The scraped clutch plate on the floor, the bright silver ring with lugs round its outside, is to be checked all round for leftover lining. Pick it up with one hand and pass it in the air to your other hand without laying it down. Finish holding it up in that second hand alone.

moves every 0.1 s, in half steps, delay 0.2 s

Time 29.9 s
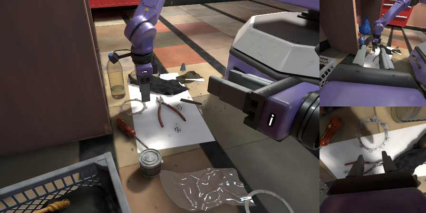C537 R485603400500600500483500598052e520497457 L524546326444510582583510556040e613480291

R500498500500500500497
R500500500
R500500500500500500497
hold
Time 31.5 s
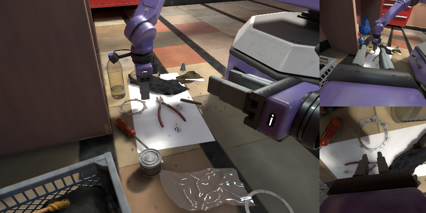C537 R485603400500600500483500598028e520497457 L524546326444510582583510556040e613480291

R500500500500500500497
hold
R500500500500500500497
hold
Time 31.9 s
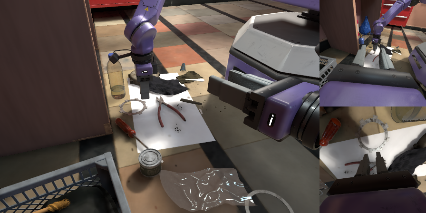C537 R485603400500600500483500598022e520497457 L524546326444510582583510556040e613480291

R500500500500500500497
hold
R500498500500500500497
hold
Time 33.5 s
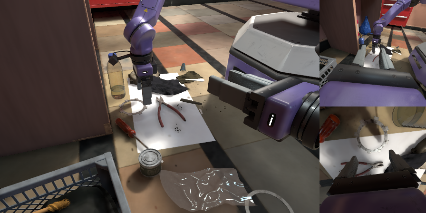C537 R484605402500600500471500596090e520498458 L524546326444510582583510556040e613480291

R492530515500458500500
R495532510500468500500
R497532508
R498528504
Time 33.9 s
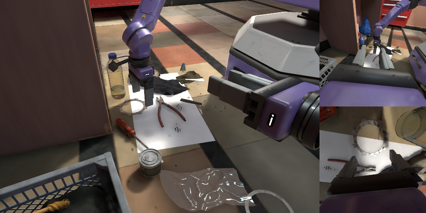C537 R482609405500600500447500585094e520502459 L524546326444510582583510556040e613480291

R498522501
hold
R500506500
hold
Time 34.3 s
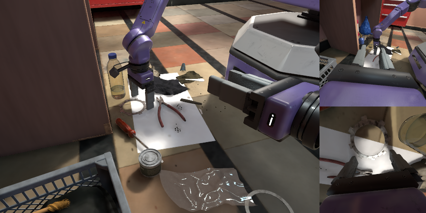C537 R482614406500600500441500581094e521506458 L524546326444510582583510556040e613480291

R500502500500500500496
hold
R500502500500500500496
hold
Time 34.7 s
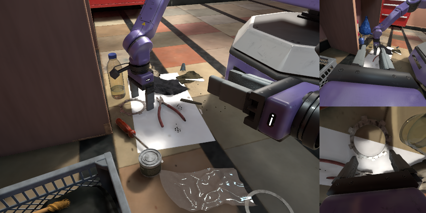C537 R482615406500600500441500581090e521507458 L524546326444510582583510556040e613480291

R501502502500500500496
hold
R501502502500500500496
hold
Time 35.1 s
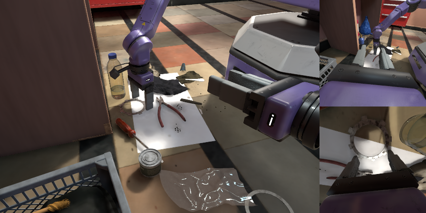C537 R482615406500600500441500581083e521507458 L524546326444510582583510556040e613480291

R500502500500500500496
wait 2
R500498500502500499500
R501494502503500495500
R500490500506500492505
R500486500509500489500
R502486496511502485500
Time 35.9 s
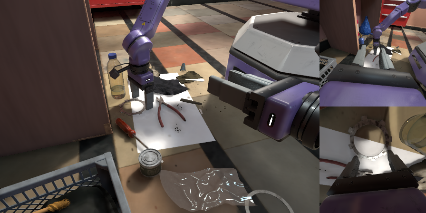C537 R482614407502600501441500581082e521507457 L524546326444510582583510556040e613480291

R506486492511506485500
R511488485510512487500
R516488479507518489500
R522492471505524493500
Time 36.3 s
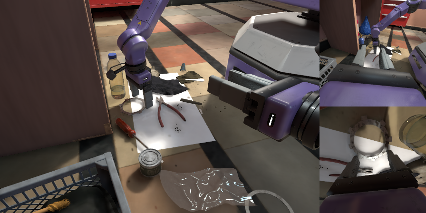C537 R482613406508599506442500581082e523508454 L524546326444510582583510556040e613480291

R527494464502530496500
R530498458500534497500
R532498457499536498500
R533500456500536500500
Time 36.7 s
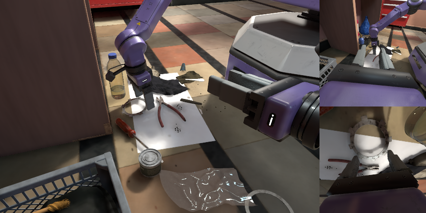C537 R485611402514599508452500588082e524510449 L524546326444510582583510556040e613480291

R533500456500536500500
R531500456500536500500
R529500457500534500500
R526500460500532500500
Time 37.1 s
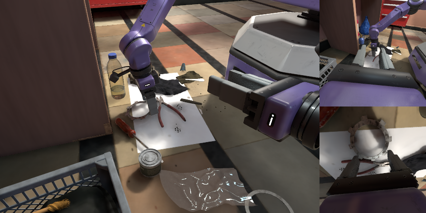C537 R491611395516599505471500596082e525510447 L524546326444510582583510556040e613480291

R524500464498530501500
R519502470500524503500
R516502476498520504500
R510504484500512506500
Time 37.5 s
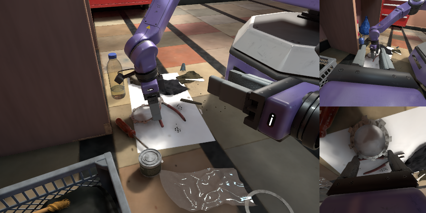C537 R495611388516599502489500599082e527510444 L524546326444510582583510556040e613480291

R506504492500506506512
R503504497500502506500
hold
hold
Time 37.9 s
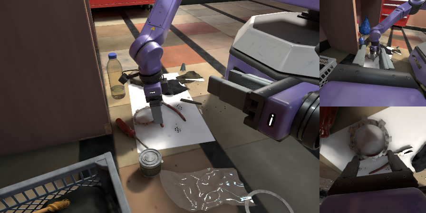C537 R497612385514599500498500600091e527510444 L524546326444510582583510556040e613480291

R498498501
R497492503
R494484505500500503496
R485476516501500507500
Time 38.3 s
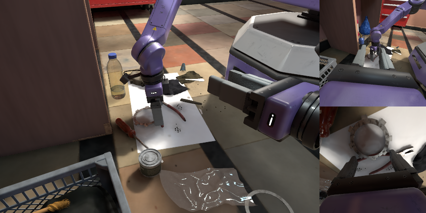C537 R497612385512599500498500600094e527509444 L524546326444510582583510556040e613480291

R474472528501500510496
R466478540501500510500e482464528
R460490545499500511496e485470529
R461504544499500511500e488486523
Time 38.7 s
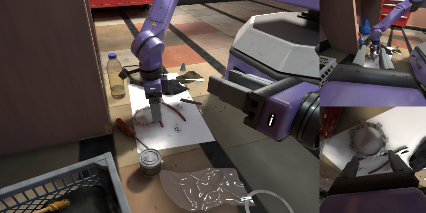C537 R495609387509600500498500600086e525505446 L524546326444510582583510556040e613480291

R466516540501500510496
R476520528499500508500
R486520517501500507496
hold
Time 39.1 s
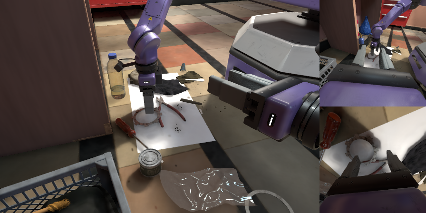C537 R488609395502600500498500600078e522502451 L524546326444510582583510556040e613480291

R497508503501500502496
hold
R500500500500500500496
hold
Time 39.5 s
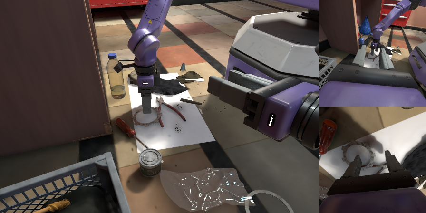C537 R487611396500600500498500600070e522503451 L524546326444510582583510556040e613480291

R500498500500500500496
R500500500
R500500500500500500496
hold
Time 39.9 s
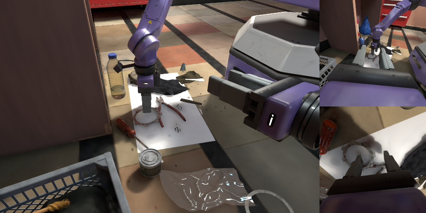C537 R487611396500600500498500600062e522503451 L524546326444510582583510556040e613480291

R500500500500500500496
hold
R500500500500500500496
hold
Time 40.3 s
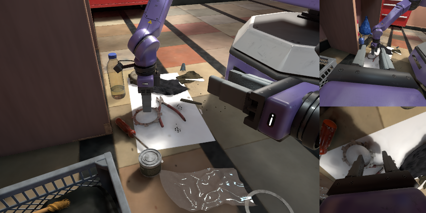C537 R487611396500600500498500600054e523503451 L524546326444510582583510556040e613480291

R500500500500500500496
hold
R500500500500500500496
hold
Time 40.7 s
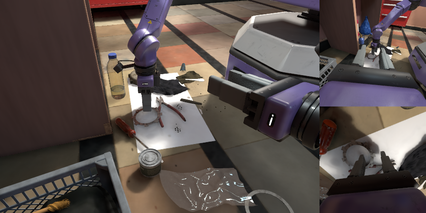C537 R487611396500600500498500600046e523503451 L524546326444510582583510556040e613480291

R500502500500500500495
R500508500
R498514501500498500500
R497518500
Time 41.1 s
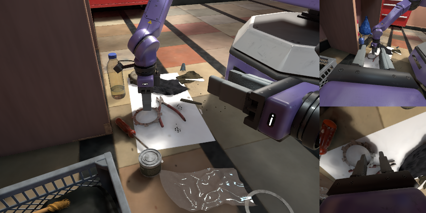C537 R487611396500600500498500600037e523504451 L524546326444510582583510556040e613480291

R497516500
R500514500
R500508500
hold
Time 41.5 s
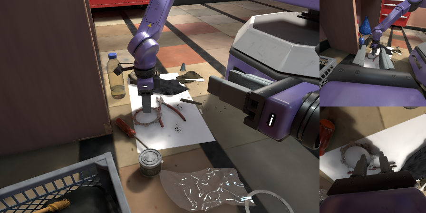C537 R487613396500600500498500600037e523506450 L524546326444510582583510556040e613480291

hold
R500500500500500500463
hold
hold
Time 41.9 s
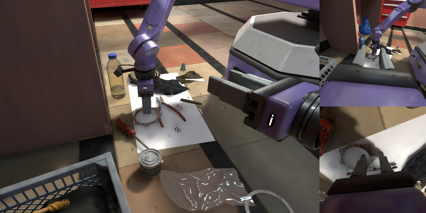C537 R487615396500600500498500600037e523507450 L524546326444510582583510556040e613480291

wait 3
R500498500
R500494500
R500488500
R500484500
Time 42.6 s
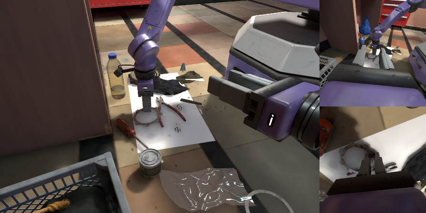C537 R487614396500600500498500600016e523507450 L524546326444510582583510556040e613480291

R500486500
hold
hold
hold
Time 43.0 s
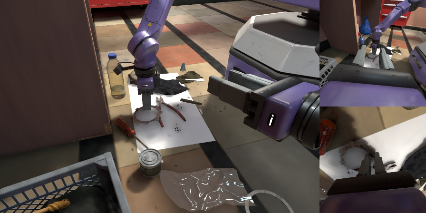C537 R487612396500600500497500600016e523505451 L524546326444510582583510556040e613480291

R500490500 L498498507499498496500
R500480500498500501500 L495498515499496490500
R500466497491502502500 L491496529499492477500
R499454496481502506500 L487496540498488467500
R502446490471504509500 L485494547499486462500
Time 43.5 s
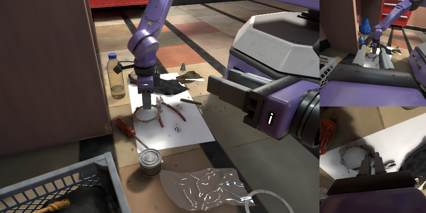C537 R487611396500600500497500600016e523504451 L524546327443511581582508556040e613479291

R505438488462506511500 L486494551496484459500
R510434484458508512500 L486494551498484457500
R514432483455508512500 L486494554496484456500
R518432482454506513500 L486496554496484456500
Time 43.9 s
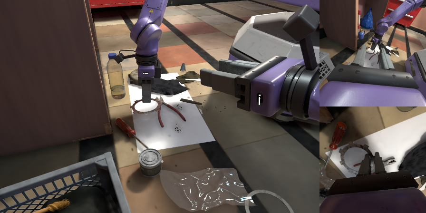C537 R487603395495599487499513599016e520495460 L521545334441523577578493562040e612471294

R521434482454506513500e502448564 L486496554496484456500
R528436481454506513500e505452559 L486496554496484456500
R536440480454506510500e506476569 L487496556498484457500
R541442478452506509500 L487498556498482457500
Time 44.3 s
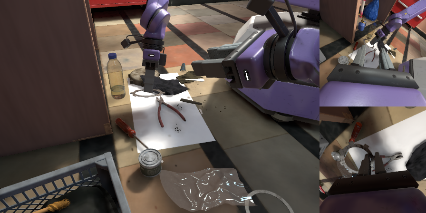C537 R489592392486592463501538593016e518487472 L519544343442539571568475569040e608461300

R546444477452506509500 L489498554498482457500
R545444475452508512500 L489500554496482456500
R541446478452508515500 L489500554496484456500
R538450480455510515500 L487504556496484456500
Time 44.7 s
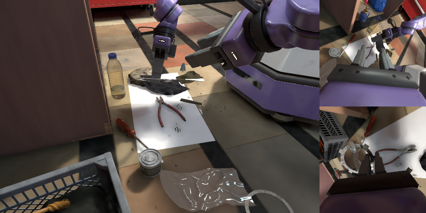C537 R496583389480579441501560580016e519488486 L517544352447553566553461575040e602452310

R534454484458508515500 L486506554498484457500
R529464488465508511500 L487508550498484460500
R520476493475506508500 L488510544497486466500
R510488497485504505500 L490510535498490476500
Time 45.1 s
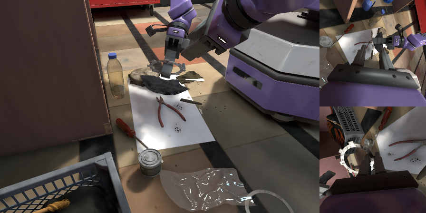C537 R503574385472560425499578562016e525506502 L515544361456567560535451580040e594444325

L492512528500494484500
hold
L497506508
R500500500
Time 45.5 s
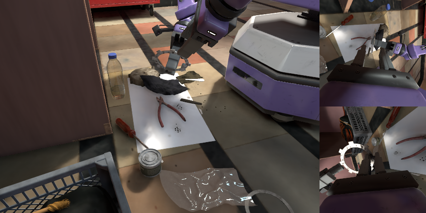C537 R506571384468550419498585553016e529513506 L513546367464574557521447582040e588442336

hold
hold
L495510510
L489522518
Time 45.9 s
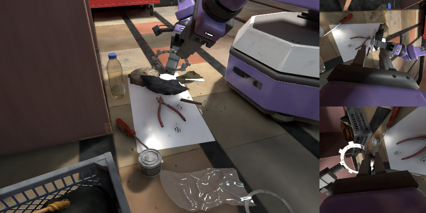C537 R506571384468550419498585553016e529514507 L512547368465574557520447582040e587443337

L482534528499500498500
L480540532e466528519
L483536530
L485528523
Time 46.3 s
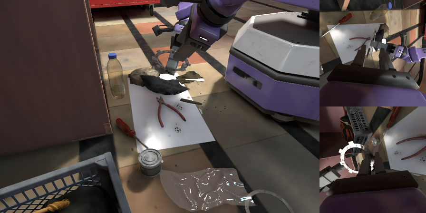C537 R506571384468550419498585553016e529514507 L510550371465575557520447582040e585445337

hold
L495508507
hold
L500502500498500501460
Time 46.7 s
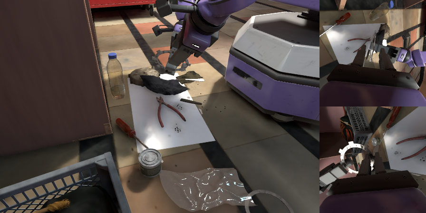C537 R506571384468550419498585553016e529514507 L508555375465575556520447582040e581449340

hold
hold
hold
hold
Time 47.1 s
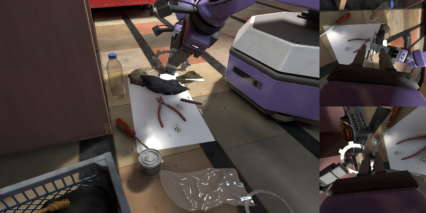C537 R506571384468550419498585553016e529514507 L508555375465575556520448583040e581449340

hold
hold
hold
R500500500500500500521
hold
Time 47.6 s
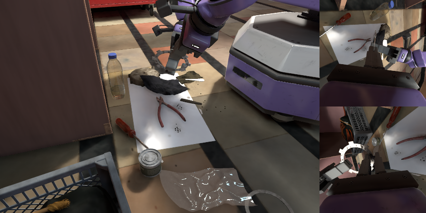C537 R506571384468550419498585553016e529514507 L508555375465575556520448583001e581449340

hold
hold
R502496506
R506492513
R513484531 L502494499
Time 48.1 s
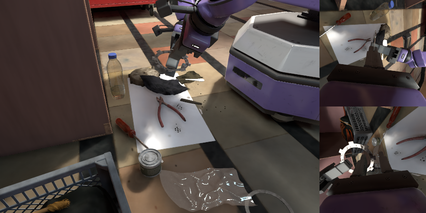C537 R506571384468550419498585553037e529514507 L508555375465575556520448583001e581449340

R523476554 L502486493
R531472576 L505472485
R537472592 L510456475
R539476598 L512444468
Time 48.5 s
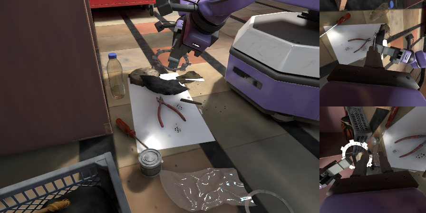C537 R508568390468550419498585553037e531512511 L508554374465575556521448583001e581448340

R540480600 L514436464
R537486589 L511442467
R530492569 L509452474
R520496546 L507470484
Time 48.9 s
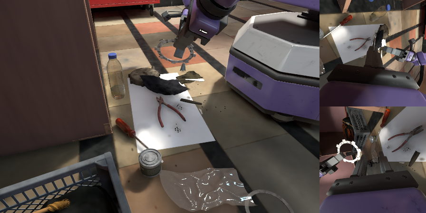C537 R514565406468550419498585553037e541506525 L510545369464575556520448583001e586443339

hold
R503500510 L502494496
hold
hold
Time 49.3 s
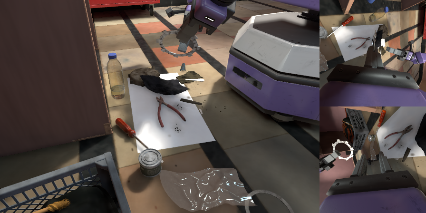C537 R517564413468550419498585553037e549503533 L511540367465575556520448583001e590440340

hold
hold
hold
hold
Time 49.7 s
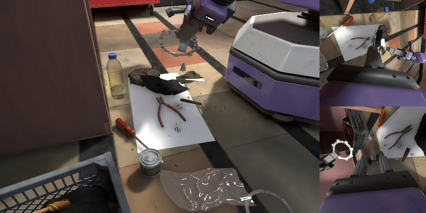C537 R517564413468550419498585553037e550502533 L511540367465575556520448583001e590440340

hold
hold
hold
hold
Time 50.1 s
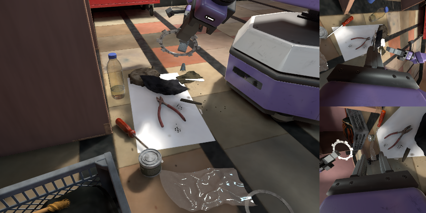C537 R517564413468550419498585553037e550502533 L511540367465575556520448583001e590440340

done
